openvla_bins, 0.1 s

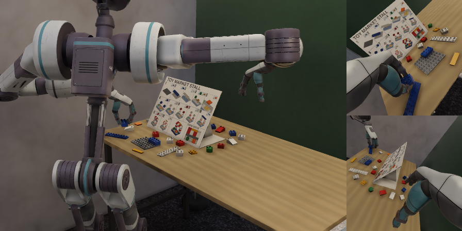R 366 -95 2018, -9 97 23, -50 -25 83, 119, tips 21 -14 152, 30 130 154, 6 130 155. L -255 26 2227, -1 95 31, -95 9 -31, 26, tips 21 -35 153, 31 -80 155, 6 -82 154. Base. Camera 826, 0 -95 -32

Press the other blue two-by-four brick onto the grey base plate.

128 128 128 128 128 128 255 128 128 128 128 128 128 128 128 128 146 134 123 128 116 124 23 128 128 128 128 128 128 128 128 128 128 128 128
